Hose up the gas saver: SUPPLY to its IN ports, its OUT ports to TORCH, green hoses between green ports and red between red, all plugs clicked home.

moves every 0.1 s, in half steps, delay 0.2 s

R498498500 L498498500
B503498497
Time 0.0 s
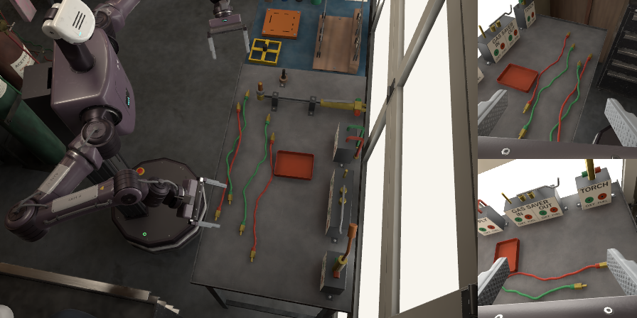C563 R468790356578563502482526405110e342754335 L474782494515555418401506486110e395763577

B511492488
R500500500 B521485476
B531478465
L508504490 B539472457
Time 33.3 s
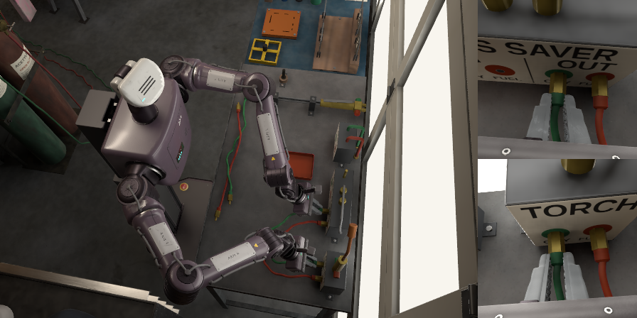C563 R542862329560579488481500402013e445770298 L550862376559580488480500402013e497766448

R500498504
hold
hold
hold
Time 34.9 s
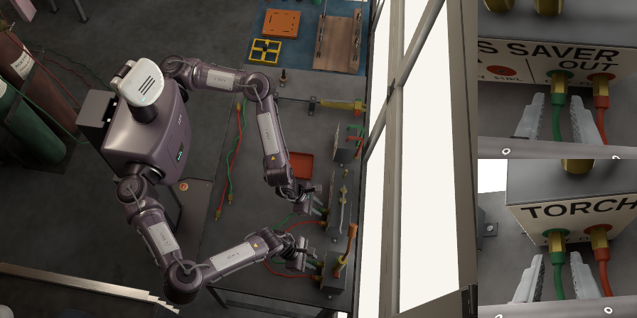C563 R542861329560579489481501402029e445769298 L550861376559580488480501402029e497765448

R472454504498526501500 L478454563498474501500
R464474505498532501500 L471476583498466501500e503482526
R457490506500536500500 L468492589500462500500
R456498507500538500503 L462498588500460500503
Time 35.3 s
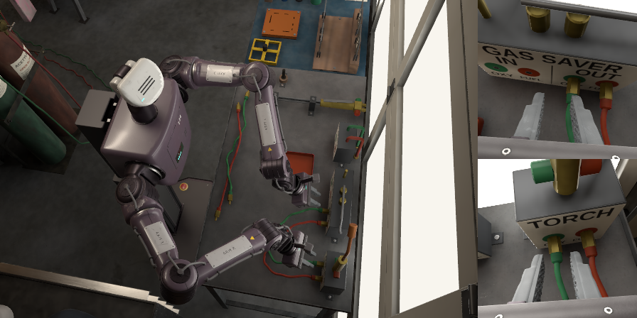C563 R538850329558579482470500405029e444765298 L547851384560580495492500400029e497759453

R452500509500538500500 L458500588500460500500e496478505
R448498509498538501506 L453500588501462502505e484452493
R442498512498536501500e539488533 L449500589501462502500e479446487
R442500515500536500503e542472543 L445500589500460500508e480456488
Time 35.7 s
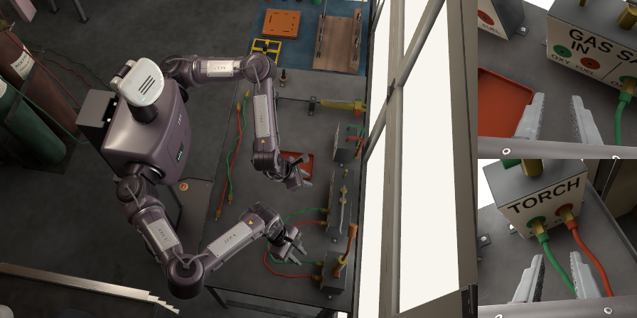C563 R529849330551580467445501417032e448764301 L540850403559580512521499402029e497755458

R441500517500538500500e545464551 L444502587502460499500e482464489
R440502520500538500503e546464557 L441506586501460502503e486472492
R438506521500538500500e544462562 L439508583501460502500e484474493
R435510523501538502503e541460569 L437510579501460502503e483474491
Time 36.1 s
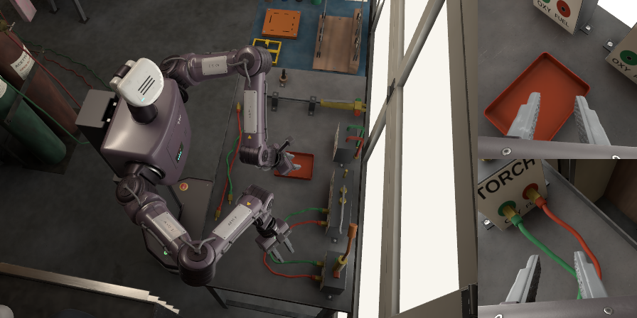C563 R516850333540580454424501435038e457759309 L528850422553580529548499412038e493744456

R434510526501538502500e538464571 L434510574501462502500e483476487
R434510526500536500500e533474566 L433510572500464500500e492488498
R437512526500534500500e527486560 L433514568500464500500e504504511
R439512530500534500500e525488560 L434516562501464502500e512512516
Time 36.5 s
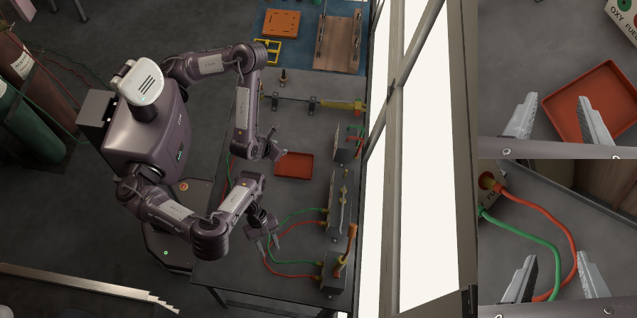C563 R503852338525580445409500459044e465750323 L515852439542580543572500430044e489738455

R441514533500532500500e521488562 L437516556501466502500e505502504
R441516533501530502500e519488563 L437516552500468500500e500500500
R443516532501530502500e514488561 L437514547500470500500e508508509
R444514534500528500500e511488560 L438514544500470500500e514516520
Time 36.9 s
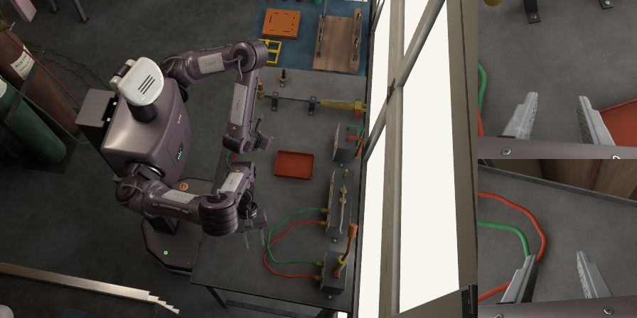C563 R489855344511580440402501483044e470746337 L501855453529580553588500452044e490739457

R446514535500526500500e507490558 L441516542500472500500e514520520
R452514534500526500500e505492550 L445516538500474500500e514518520
R464510525500520500500e504500532 L457510526500480500500e511514515
R477506516501512502500e504504511 L472506516501488502500e508510509
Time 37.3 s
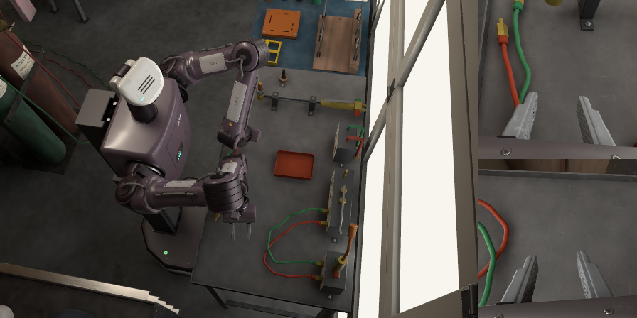C563 R477858351498580440400500504044e473744351 L488859463517580558596499473044e492741460

R488504507 L485502506
L494500501500498500500
hold
hold
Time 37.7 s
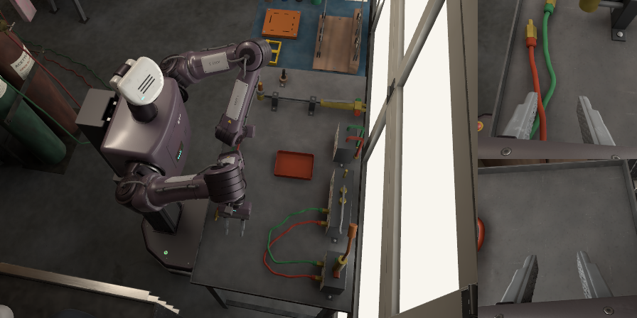C563 R472860355491580440401500515044e474744355 L481860468510580560599500483044e494744462

hold
hold
L498498497
R497500499
L499500498
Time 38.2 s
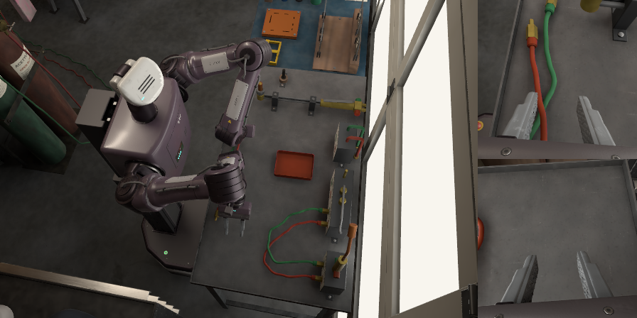C563 R472860355491580440401499514044e474744355 L481860468510580559599500483044e494744462

hold
R497498499
hold
B498504500
B493515500
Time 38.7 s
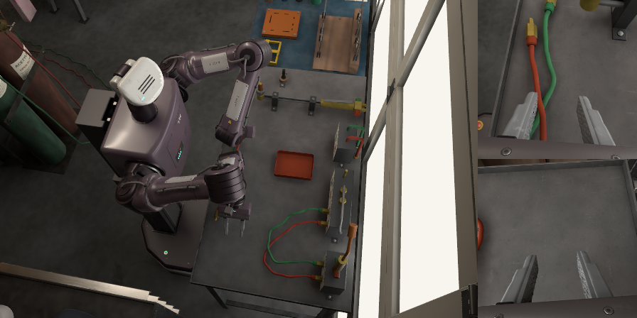C563 R471860355491580440401499514044e474744355 L481860467510580559599500483044e494744462

B486529499
R497496511499500498500 B480540499
B478545499
B479543500
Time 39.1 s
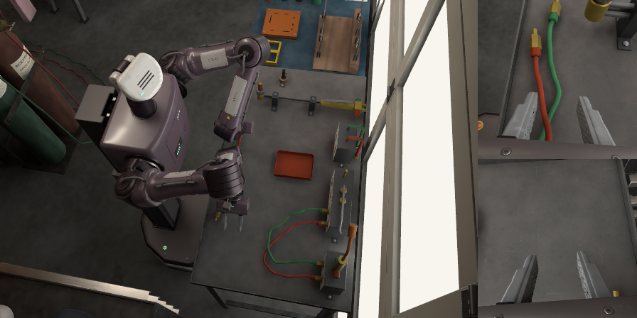C563 R469861363491580441401499515044e472744362 L479860475510579560599500483044e492744468

B484533500
B491518499
R501504486
hold
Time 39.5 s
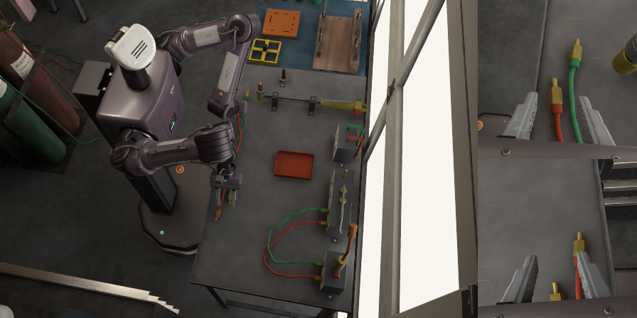C563 R463860384491579440401500514044e466744381 L474861496510580559599500483044e487744488

hold
hold
hold
hold
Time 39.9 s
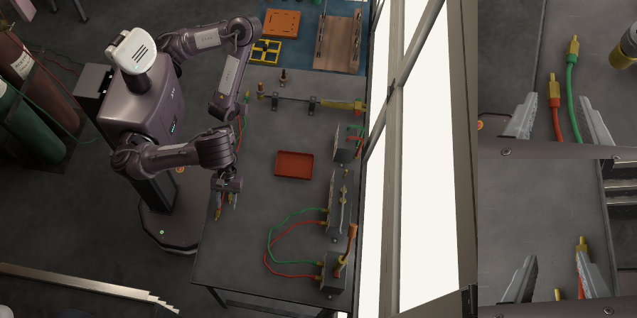C563 R464861381491580441401500515044e466744381 L475860493510579560599500483044e487744488

hold
hold
hold
hold
